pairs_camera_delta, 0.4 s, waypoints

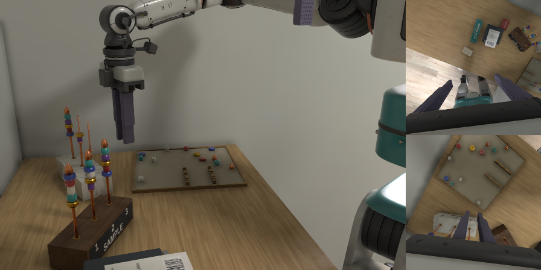R -180 2 913, 0 95 32, 59 26 -77, 25. L 162 -122 404, 0 95 32, -66 -24 71, 128. Base. Camera 416, 0 -95 -32

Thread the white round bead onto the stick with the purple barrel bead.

R: position x=+34 y=+66 z=+22 rotation rx=+0.1 ry=+25.0 rz=+8.5 | L: position x=+0 y=+0 z=+0 | base forward=+0 left=+0 turn_left=+0.0
